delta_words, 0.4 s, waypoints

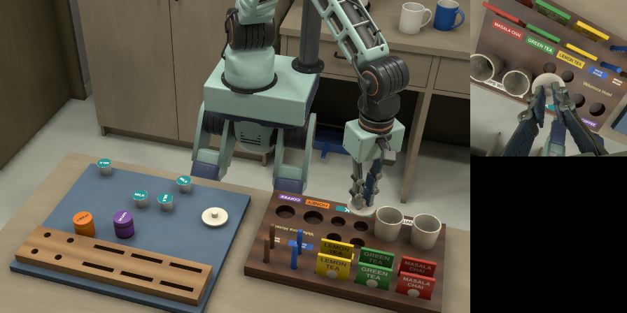R 261 820 921, 0 100 0, -92 0 -39, 14. Base. Camera 965, 0 61 79, 100 0 0

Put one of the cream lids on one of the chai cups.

R right 96 down 8 near 6 tipaway 0 close 4
